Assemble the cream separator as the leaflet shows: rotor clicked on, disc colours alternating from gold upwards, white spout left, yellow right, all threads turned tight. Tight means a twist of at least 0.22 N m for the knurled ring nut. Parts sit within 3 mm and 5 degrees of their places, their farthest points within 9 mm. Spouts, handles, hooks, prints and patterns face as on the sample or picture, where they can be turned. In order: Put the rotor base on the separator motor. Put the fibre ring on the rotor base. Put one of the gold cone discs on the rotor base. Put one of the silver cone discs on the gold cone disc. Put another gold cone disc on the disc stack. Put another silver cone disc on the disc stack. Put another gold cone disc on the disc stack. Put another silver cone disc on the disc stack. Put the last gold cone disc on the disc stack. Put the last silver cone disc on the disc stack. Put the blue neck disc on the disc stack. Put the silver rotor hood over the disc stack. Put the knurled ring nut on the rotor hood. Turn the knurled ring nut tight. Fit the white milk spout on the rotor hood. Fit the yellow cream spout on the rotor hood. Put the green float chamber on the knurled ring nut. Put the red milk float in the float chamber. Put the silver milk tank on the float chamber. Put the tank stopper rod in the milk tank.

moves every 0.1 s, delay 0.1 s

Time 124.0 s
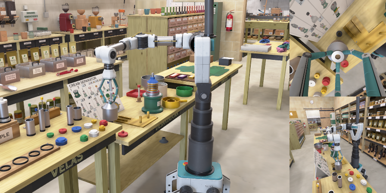C517 R447653714499600500597500475038t500475699i522513699m478513699e494571790

R538460544
R538460544
R538459543
R538459543
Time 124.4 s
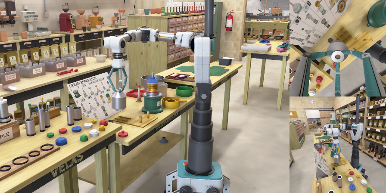C517 R460640730499600499597501475038t500475699i522513699m478513699e500562811

R538460543
R538460544
R537460544
R537460544
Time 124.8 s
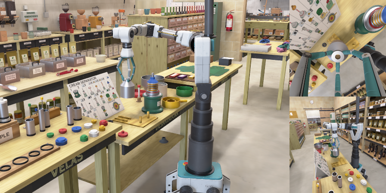C517 R474625748499600499597500475038t500475699i522513699m478513699e512554832

R537460543
R538460543e541485540
R538460543
R538460544
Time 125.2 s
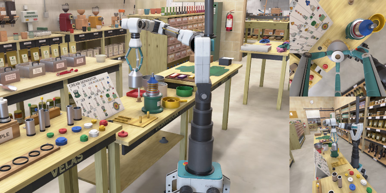C517 R485613762500600499597500475038t500475699i522513699m478513699e522551843

R538462544
R539465545
R540472546
R539486545
